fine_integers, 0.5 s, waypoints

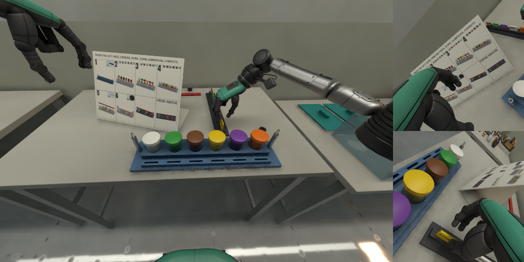R 588 -136 88, 0 0 -100, -4 100 0, 22, tips 15 29 124, 24 65 125, 6 65 125, -10 40 66, -22 39 60. L 478 270 309, 0 1 -100, -96 27 0, 70, tips 14 -4 124, 23 -89 125, 6 -89 125, -10 -40 66, -21 -39 60. Base. Head -2 34. Camera 160 -3 413, 72 -3 -69, -4 -100 1
58812,-13578,8767,-563,31386,-49,2164,1492,2860,12445,2398,6513,12548,622,6536,12526,-985,4032,6613,-2156,3943,5979,47838,27034,30887,-19009,24964,75,7029,1449,-368,12402,2346,-8888,12532,611,-8906,12509,-982,-4048,6590,-2116,-3885,5969,0,0,0,-402,6019

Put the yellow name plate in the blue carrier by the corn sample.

58905,-13355,5650,-561,31379,-52,914,1498,3510,12448,2403,5753,12555,622,5869,12531,-988,4055,6635,-2139,3945,5988,47848,27018,30885,-19008,24967,77,7042,1452,-315,12402,2344,-8901,12532,608,-8870,12521,-985,-4041,6508,-2092,-3878,5974,-1,1,-1,-375,5997
